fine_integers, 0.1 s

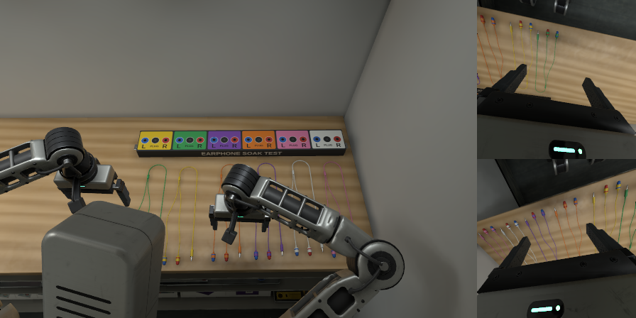R 355 -192 191, 0 0 -100, 0 100 0, 110. L 379 139 257, 0 0 -100, 0 100 0, 110. Base. Camera 15 -197 977, 57 2 -82, 4 -100 1
35496,-19179,19132,4,31412,15,11000,37887,13852,25657,-12,31411,-15,11000,0,0,0

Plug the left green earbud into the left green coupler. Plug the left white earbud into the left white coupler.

35496,-19179,17032,0,31413,15,11000,37888,13852,23557,-11,31416,-10,11000,2,0,0
